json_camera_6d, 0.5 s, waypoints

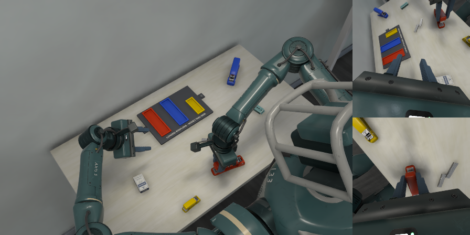R 140 153 1212, 1 58 81, -38 -75 54, 26. L -97 69 1173, 63 5 78, 11 98 -16, 48. Base. Camera 1124, -1 -58 -81
{"right": {"position": [0.140, 0.153, 1.212], "rotation": [-0.924, 0.314, -0.217, -0.382, -0.752, 0.538], "gripper": 0.026}, "left": {"position": [-0.097, 0.069, 1.173], "rotation": [0.771, -0.188, -0.609, 0.113, 0.981, -0.159], "gripper": 0.048}, "base": [0.000, 0.000, 0.000]}

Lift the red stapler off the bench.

{"right": {"position": [0.140, 0.153, 1.212], "rotation": [-0.924, 0.313, -0.219, -0.382, -0.752, 0.537], "gripper": 0.023}, "left": {"position": [-0.087, 0.032, 1.179], "rotation": [0.376, -0.565, -0.734, 0.492, 0.793, -0.358], "gripper": 0.048}, "base": [0.000, 0.000, 0.000]}
